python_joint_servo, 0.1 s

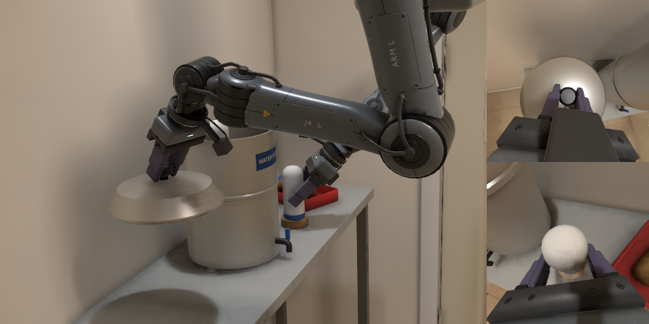R joints 4 59 -67 91 15 -8 -130, 381 -323 779, 66 28 -70, 44 -90 5, 68. L joints -17 -9 -2 124 -10 -74 -10, 439 158 979, 54 -18 -82, -31 -95 0, 31. Torso joints 558. Base. Camera -231 1176 1323, 43 -86 -27, -90 -43 -6
right.servo_j([0.068, 1.035, -1.166, 1.584, 0.257, -0.147, -2.262])
right.gripper.move(0.068)
left.servo_j([-0.291, -0.157, -0.036, 2.165, -0.178, -1.299, -0.183])
left.gripper.move(0.031)
torso.move(0.558)
base.move(0.000, 0.000, 0.000)

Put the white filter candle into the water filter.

right.servo_j([0.145, 1.078, -1.157, 1.660, 0.036, -0.285, -2.198])
left.servo_j([-0.292, -0.159, -0.035, 2.167, -0.180, -1.301, -0.184])
left.gripper.move(0.000)
